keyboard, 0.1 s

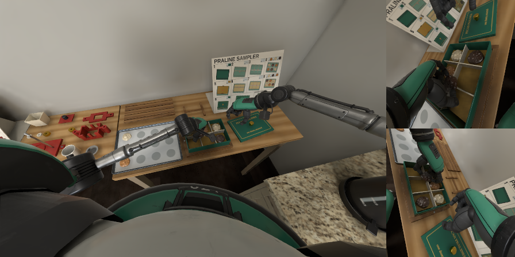R 199 479 374, 0 100 -1, -83 1 56, 32, tips 15 14 125, 15 79 125, 6 44 74, -10 40 66, -21 39 59. L 34 556 339, 0 100 -1, -49 -1 -87, 25, tips 16 -19 106, 16 -75 107, 6 -44 66, -10 -41 60, -21 -40 54. Base. Head 8 56. Camera 611, 0 83 56, 100 0 0

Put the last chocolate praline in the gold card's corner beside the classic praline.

R> z4 thumb 0 -1 0 index 0 1 0 L> x2 thumb 1 2 1 index -1 -2 0
